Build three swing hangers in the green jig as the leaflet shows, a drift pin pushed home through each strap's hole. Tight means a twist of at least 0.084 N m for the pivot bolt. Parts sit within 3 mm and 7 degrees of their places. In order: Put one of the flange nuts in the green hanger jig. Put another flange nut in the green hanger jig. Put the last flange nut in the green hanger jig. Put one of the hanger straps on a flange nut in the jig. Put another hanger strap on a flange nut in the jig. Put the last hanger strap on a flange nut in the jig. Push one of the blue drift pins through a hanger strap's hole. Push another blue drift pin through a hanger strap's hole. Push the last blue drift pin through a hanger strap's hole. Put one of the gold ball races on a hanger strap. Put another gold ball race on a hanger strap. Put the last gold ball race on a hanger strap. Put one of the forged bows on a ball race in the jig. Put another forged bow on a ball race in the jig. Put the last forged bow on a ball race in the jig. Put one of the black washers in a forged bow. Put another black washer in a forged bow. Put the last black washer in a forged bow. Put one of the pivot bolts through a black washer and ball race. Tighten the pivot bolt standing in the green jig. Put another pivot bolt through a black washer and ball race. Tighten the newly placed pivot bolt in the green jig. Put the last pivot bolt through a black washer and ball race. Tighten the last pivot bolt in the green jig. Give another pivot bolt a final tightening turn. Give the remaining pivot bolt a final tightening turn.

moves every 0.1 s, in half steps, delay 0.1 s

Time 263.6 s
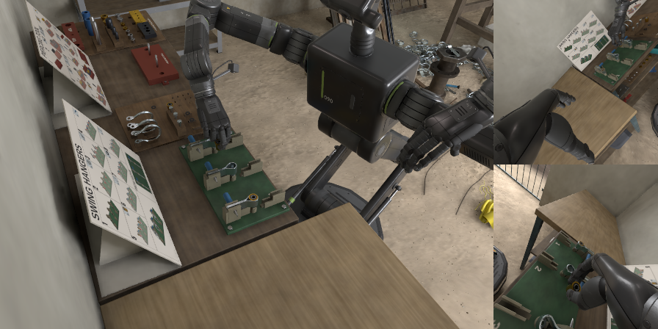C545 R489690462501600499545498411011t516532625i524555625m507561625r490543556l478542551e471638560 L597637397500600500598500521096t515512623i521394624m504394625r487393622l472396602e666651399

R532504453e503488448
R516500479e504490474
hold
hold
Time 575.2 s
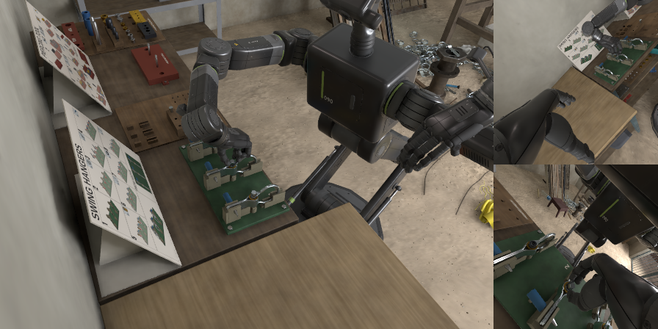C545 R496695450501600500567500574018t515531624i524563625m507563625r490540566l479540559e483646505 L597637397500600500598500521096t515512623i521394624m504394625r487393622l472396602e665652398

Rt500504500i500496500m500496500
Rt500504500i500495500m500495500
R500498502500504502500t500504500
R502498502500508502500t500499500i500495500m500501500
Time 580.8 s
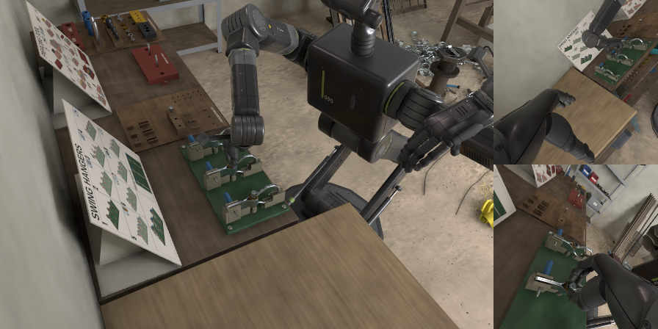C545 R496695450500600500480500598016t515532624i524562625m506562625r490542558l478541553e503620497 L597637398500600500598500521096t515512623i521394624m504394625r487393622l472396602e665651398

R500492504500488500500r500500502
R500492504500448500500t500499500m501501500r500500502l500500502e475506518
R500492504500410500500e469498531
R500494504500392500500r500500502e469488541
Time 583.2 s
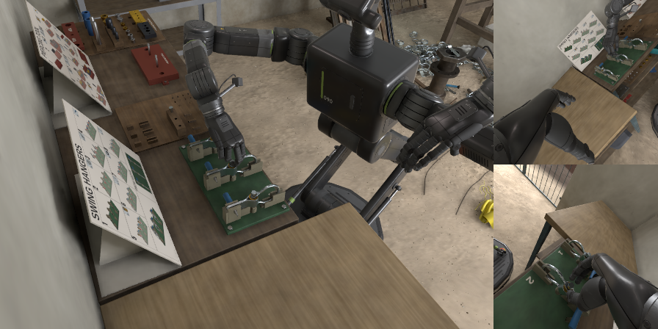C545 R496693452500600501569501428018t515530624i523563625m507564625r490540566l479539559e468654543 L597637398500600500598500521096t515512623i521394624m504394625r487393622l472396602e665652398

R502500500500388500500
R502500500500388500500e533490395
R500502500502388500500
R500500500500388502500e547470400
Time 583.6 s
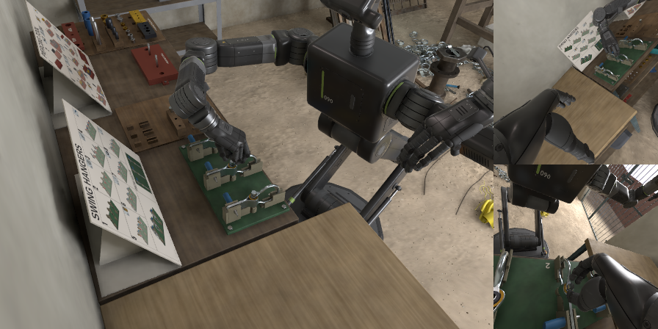C545 R496694451500600500600500498018t515530624i523563625m507564625r490540566l479539559e472657524 L597637398500600500598500521096t515512623i521394624m504394625r487393622l472396602e665652398

R502502500500390502500e551452417
R502500500500394504500e558422427
R500500502502410504500t500503500i500496500m500496500e555422443
R496498502500446504500t500504500i500495500m500495500e537444469
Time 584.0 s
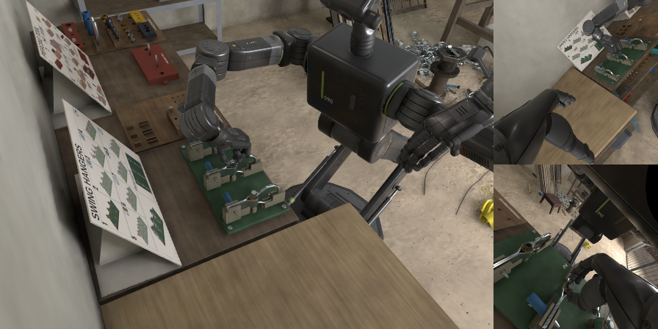C545 R496695451501600500573499568018t515530624i523563625m507564625r490540566l479539559e482648507 L597637398500600500598500521096t515512623i521394624m504394625r487393622l472396602e665652398

R496502504i500495500
Rt500504500i500495500m500495500
R500500502500502500500i500495500m500495500
R500500502500506500500t500499500i500495500m499500500
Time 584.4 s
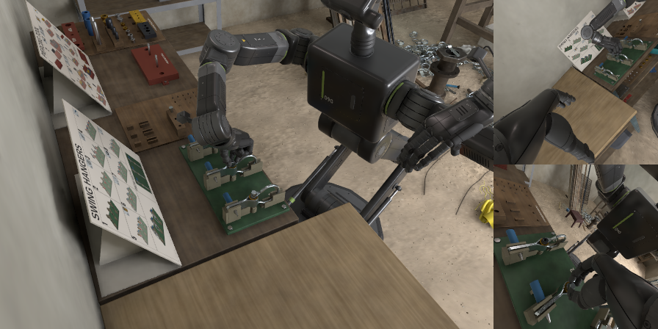C545 R496695451500600500555500584009t515534624i524558626m507559625r490540566l479539559e486641503 L597637398500600500598500521096t515512623i521394624m504394625r487393622l472396602e665652398

R500500502500518500500t500503499i500498499m499498499
R498500504500552502500t501509497i499497498m499496498r500501498l500500499
R498498504500584500500t501513496i499497498m500494497r500500497l500500497e468502549
R499498506498604500500t501510497m500495498
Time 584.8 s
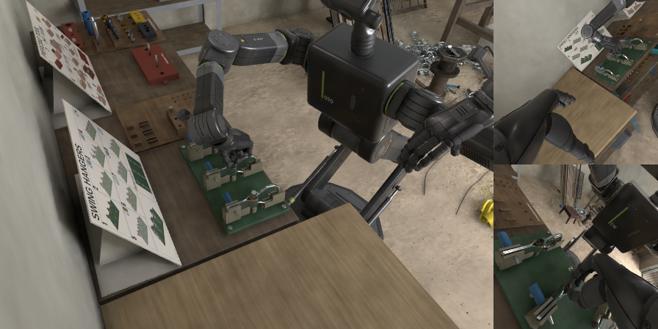C545 R496695450499600500568500574007t515535624i524555625m506557625r490540566l479539559e484642505 L598637397500600500598500521096t515512623i521394624m504394625r487393622l472396602e665652398

R499498506498610500500t502510497i499495498m500495498r500500497
R501498506500614500500t502511497i498494498m500494498r500500497l501501498
R500498504500612500500t503512496m500494497l501501498
R500498504498612500500r500500497l501501498e473480603
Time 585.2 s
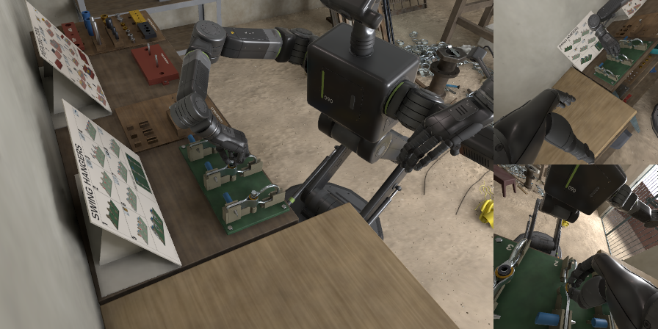C545 R496695451499600501600501508005t514536624i524555625m506557625r490540562l479540556e475642521 L597637398500600500598500521096t515512623i521394624m504394625r487393622l472396602e665652398

R498498504496614500500t503512496i499493498m500493497l500500498
R501498506498612500500r500501497l500500498e500450588
R500498504498610500500
R502498504498602500500r500501498l500501498e532412547
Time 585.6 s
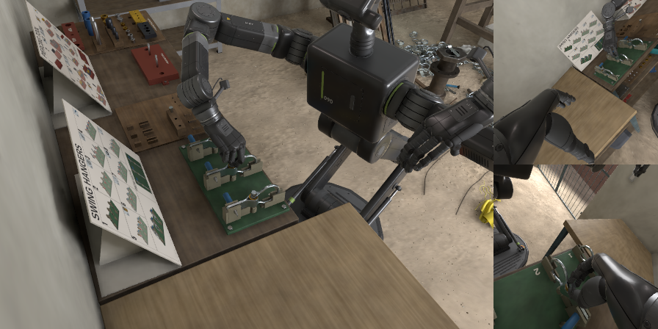C545 R496695451499600501576501435004t515537624i524555625m507557625r490540559l479540553e472636540 L597637398500600500598500521096t515512623i521394624m504394625r487393622l472396602e665652398

R502498504496594500500
R502498504498578502500e568386494
R502498504498558500500r499501499
R500498504500544500500
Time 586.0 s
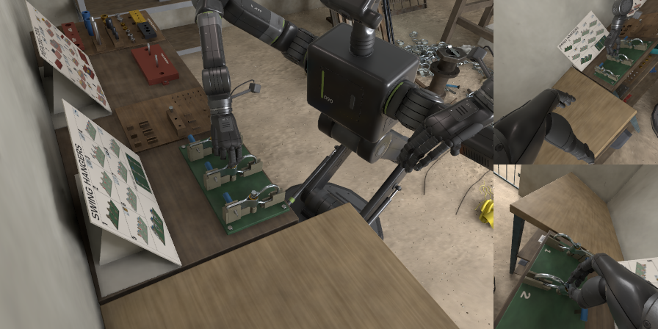C545 R496695451500600501521501402004t515537624i524555625m507557625r490541557l478541551e481616545 L597637398500600500598500521096t515512623i521394624m504394625r487393622l472396602e665652398

R498498504500540500500e571428466
R498498504500540502500r500502499e558446469
R502498504500542502500e540466476
R502498504500548500500e534476477
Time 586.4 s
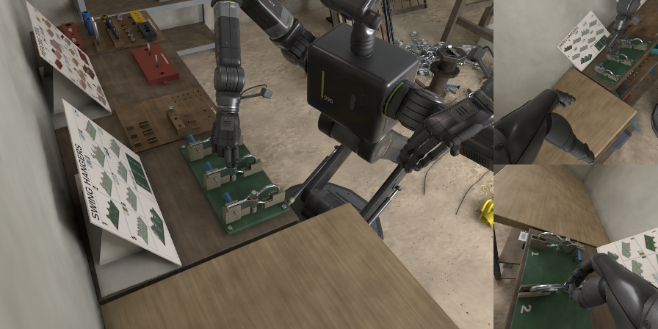C545 R496695451500600500491500400004t515537624i524555625m507557625r490542556l478542551e494602540 L597637397500600500598500521096t515512623i521394624m504394625r487393622l472396602e665652398

R500498502500554500500e526484478
R500498502500556500500e510498481
R500500502498560500500e492512481
R502500502498580500500e481526468
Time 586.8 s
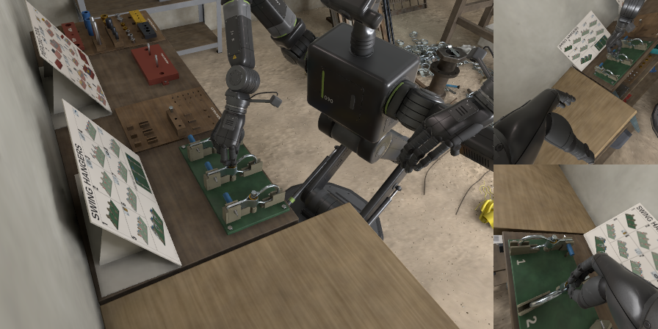C545 R496695452500600501457501410004t515537624i524555625m507557625r490543556l478542551e498599536 L597637398500600500598500521096t515512623i521394624m504394625r487393622l472396602e665652398

R502498500500600500500e473540446
R502498500500610500500e474554428
R502498500500612500500e481558417
R500500500500610500500e495554414
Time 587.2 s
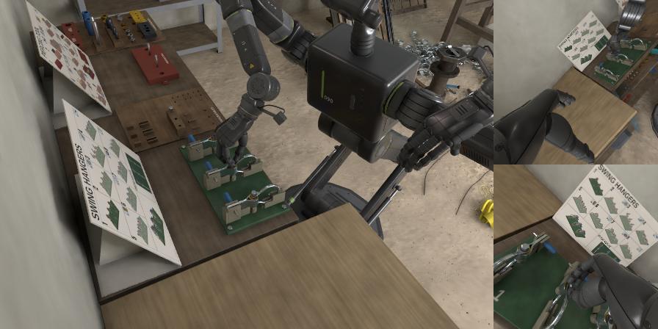C545 R496695451500600500411500454004t515537624i524555625m507557625r490543556l478542551e494607527 L597637398500600500598500521096t515512623i521394624m504394625r487393622l472396602e665652398

R500500500502612500500
R502500502502612500500
R502500502500612500500
R500500502500612500500t504512496i498493497e527530439
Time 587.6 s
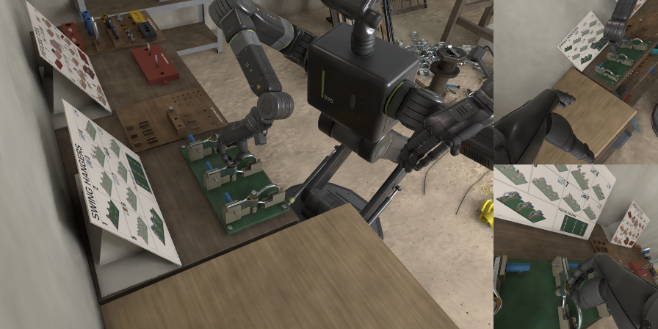C545 R496695451499600500404499529004t515537624i524555625m507557625r490543556l478542551e495615511 L597637398500600500598500521096t515512623i521394624m504394625r487393622l472396602e665651398

R500500502500608498500
R500498500500596498500
R498500502500584500500e513522469
R500500502500568500500e536492475
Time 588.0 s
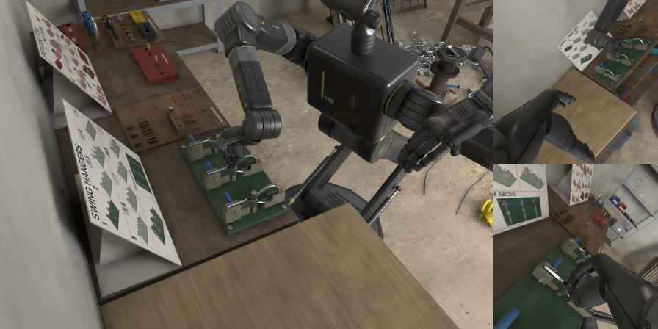C545 R496695451500600500450500587004t515536624i524555625m507556625r490543556l478542551e499622501 L597637397500600500598500521096t515512623i521394624m504394625r487393622l472396602e665652398

R500498502498540500500
hold
R498498502500502500500
hold
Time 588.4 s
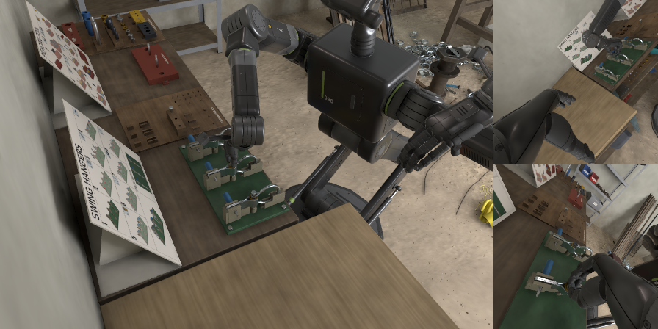C545 R496695450500600500480500598004t516536624i524555625m507556625r490543556l478542551e503621498 L598637398500600500598500521096t515512623i521394624m504394625r487393622l472396602e665652398

R500498502
Rt502511497m499495498
Rt501505499i499497499m500498499
Rt500499500i500501500m501500500
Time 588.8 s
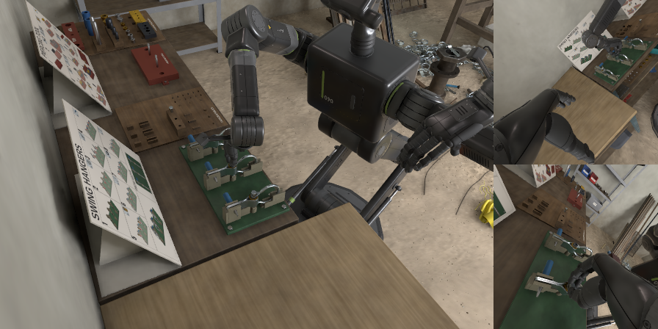C545 R496696450500600501480499598004t516536624i524555625m506556625r490543556l478542551e503621497 L597637398500600500598500521096t515512623i521394624m504394625r487393622l472396602e665652398

Rm500501500
Rt500498500i500502500m500502500
Rt500498500i500502500m500503500
Rt500496500i500504500m500504500
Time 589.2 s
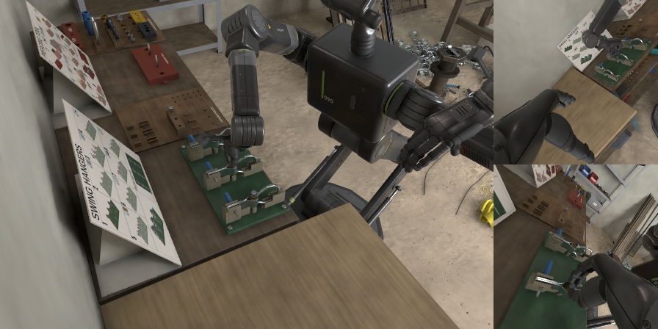C545 R496695450500600500480500598008t515534624i525557625m506557625r490543556l478542551e503621497 L597637398500600500598500521096t515512623i521394624m504394625r487393622l472396602e665652398

Ri500504500m500505500
Rt501499500m500503500
Rt501500500i500503500m500502500r500498504l500499502
Rt500499500i499502500r500499503l500498505
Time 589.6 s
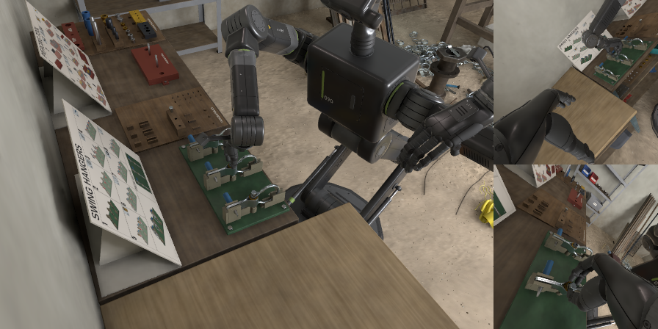C545 R496696450500600500480500598016t515531624i525561625m507563625r490543556l478542551e503621497 L597637398500600500598500521096t515512623i521394624m504394625r487393622l472396602e665652398

R500494504t499499500r500498507l500499504
R500492504500498500500r500499504
R500492504500468500500r500500504l501499503e489502507
R500494504500426500500r500500502e474500524
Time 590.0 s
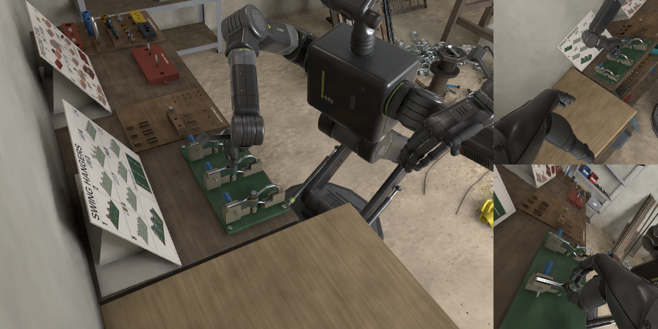C545 R496695451500600500479499598018t515530624i524563625m507563625r490541562l478540556e503620498 L597637398500600500598500521096t515512623i521394624m504394625r487393622l472396602e665652398

R502494504500398500500r500500502l501499503
R502492504500392500500r500500502e476480542
R502492504500390500500r500500502e472478551
R500494504500390498500r500499501l500500501e469478561
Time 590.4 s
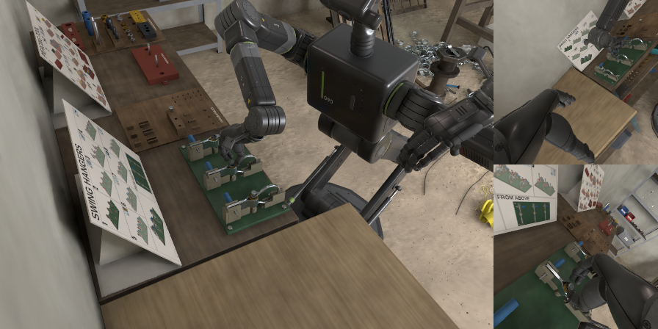C545 R496694451500600501426499568018t515530624i524563625m507563625r490541565l479539559e498618504 L597637398500600500598500521096t515512623i521394624m504394625r487393622l472396602e665652398

R500498504500390500500r500499501
R500498504500390500500
R500498504500390500500e453500586
R500498504500390498500
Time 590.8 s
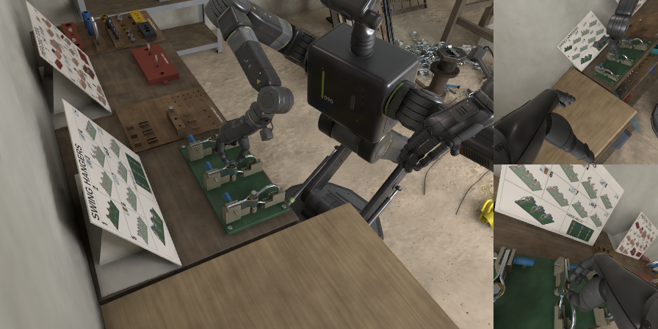C545 R497694451500600501400500495018t515530624i524563625m507563625r490540566l479539560e490615518 L597637398500600500598500521096t515512623i521394624m504394625r487393622l472396602e665652398

R500498504500390498500e448522599
R498498504500390498500
R496498504498396500500
R496500504498406498500e466544571
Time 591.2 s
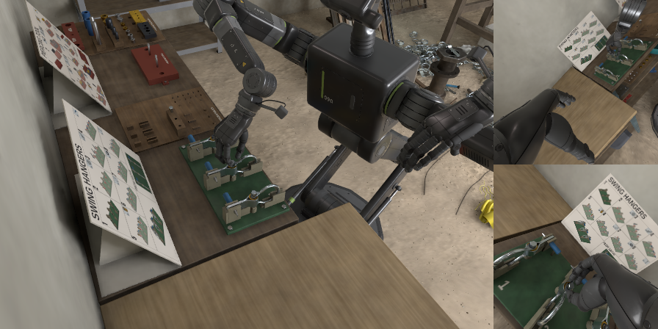C545 R497693451500600501433501426018t515530624i524563625m507563625r490540566l479539560e480619537 L597637398500600500598500521096t515512623i521394624m504394625r487393622l472396602e665652398

R498498504500412498500
R498498502500416498500
R496498500498420498500
R496500500500422498500e466584507
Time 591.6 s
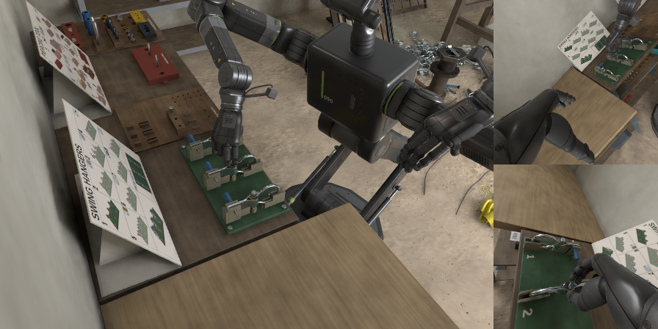C545 R497693452499600501490501400018t515530624i524563625m507563625r490540566l479539560e474628549 L597637398500600500598500521096t515512623i521394624m504394625r487393622l472396602e665652398

R496500502500418500500e467606493
R496500504500412500500
R496498502500404500500
R500496500500394500500
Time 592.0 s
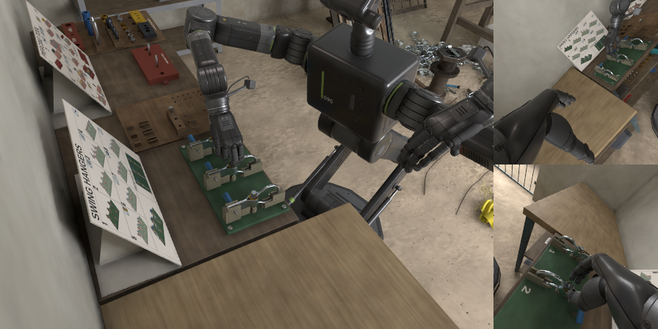C545 R496694452499600501546501411018t515530624i524563625m507563625r490540566l479539560e469646548 L597637398500600500598500521096t515512623i521394624m504394625r487393622l472396602e665652398

R502500500500390498500e508532411
R500500500500386498500
R500500500500388500500
R500502502500388502500e535504393
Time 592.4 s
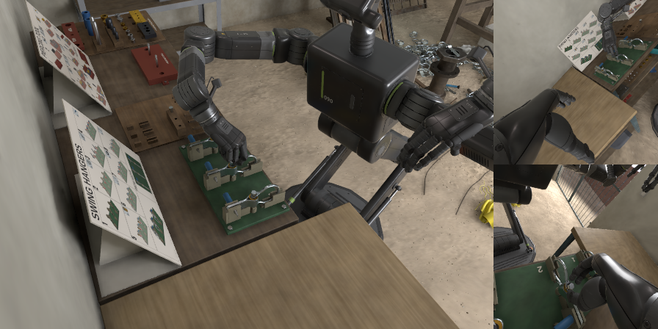C545 R496693451500600500594500467018t515530624i524563625m507563625r490540566l479539560e470654532 L597637398500600500598500521096t515512623i521394624m504394625r487393622l472396602e665652398

R500502502502388502500
R500500500502388502500e550476403
R502502500500388502500e555446415
R502500500500392504500t500501500i500498500m500499500e562414430
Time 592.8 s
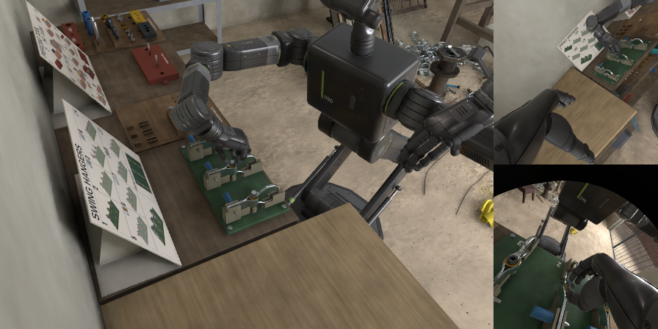C545 R496694451501600500590499544018t515530624i524563625m507563625r490540566l479539560e478654512 L597637398500600500598500521096t515512623i521394624m504394625r487393622l472396602e665652398

R500500502500424504500t500504500i500495500m500496500e548432454
R498502504502466502500i500495500
R496502504500492500500t500504500i500495500m500496500
Rt500504500i500494500m500495500
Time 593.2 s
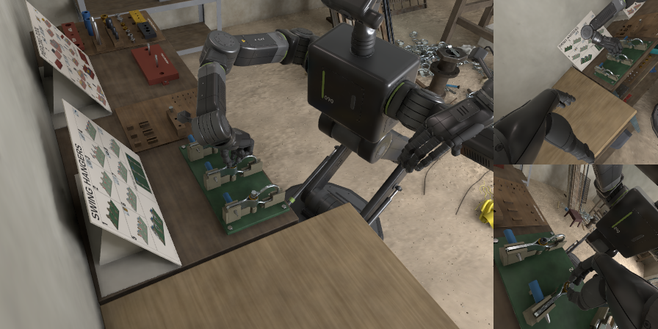C545 R496695451500600500555500583012t515533624i524559626m507560625r490540566l479539560e486642503 L598637398500600500598500521096t515512623i521394624m504394625r487393622l472396602e665652398

R500498502500504502500i500494500
R500498502500510502500t500501500i500498500m500499500
R500500502500538500500t501506498i499498498m499498498r500500499l500500499e489500515
R498500504498572500500t501512495i499496497m499496497r500500497l501500497 Le504500504
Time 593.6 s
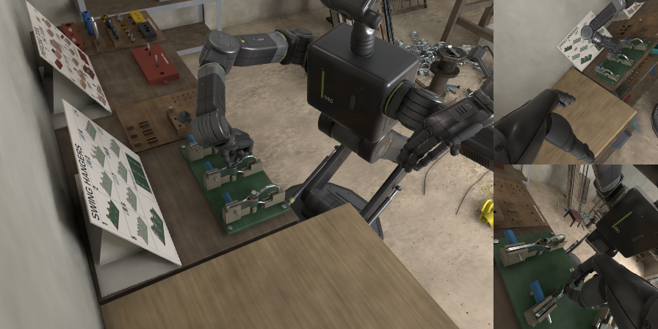C545 R496695451500600501557500582008t515534625i524555626m507558626r490540566l479539560e486642503 L597637398500600500598500521096t515512623i521394624m504394625r487393622l472396602e665652398

R497500506498598500500t502513495i499495497m499494497
R499498506498608500500t502513496i499494498r500500497l501501497e455496580
R501498506500612500500t503511497m500494498r500500497l501501497e454502594
R500496504500614500500i498493498r500500497
